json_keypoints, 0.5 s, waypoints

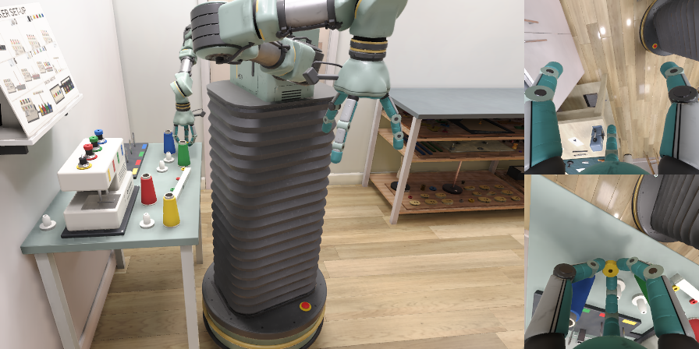R 194 -411 65, -1 1 -100, 40 92 0, 19, tips 0 -19 146, 15 8 147, -14 8 146. L 162 586 444, 0 0 -100, 0 -100 0, 142, tips 0 82 147, 71 -41 147, -71 -41 147. Base. Camera 615 1070 698, -42 -78 -46, -89 46 3
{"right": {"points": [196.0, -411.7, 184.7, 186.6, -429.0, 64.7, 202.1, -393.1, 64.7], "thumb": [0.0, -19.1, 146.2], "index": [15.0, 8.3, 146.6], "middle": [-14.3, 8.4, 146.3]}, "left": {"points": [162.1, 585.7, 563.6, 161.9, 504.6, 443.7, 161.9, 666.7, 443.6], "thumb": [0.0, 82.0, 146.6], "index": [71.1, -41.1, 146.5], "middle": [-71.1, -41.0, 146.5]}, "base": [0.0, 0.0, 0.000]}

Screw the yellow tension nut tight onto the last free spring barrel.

{"right": {"points": [272.0, -364.3, 262.2, 265.6, -372.2, 142.0, 267.6, -348.7, 142.7], "thumb": [0.0, -7.0, 141.4], "index": [1.2, -0.3, 139.0], "middle": [-3.0, -0.4, 139.3]}, "left": {"points": [163.0, 586.0, 563.3, 162.6, 504.8, 443.4, 162.6, 666.9, 443.3]}, "base": [0.1, 0.0, -0.001]}
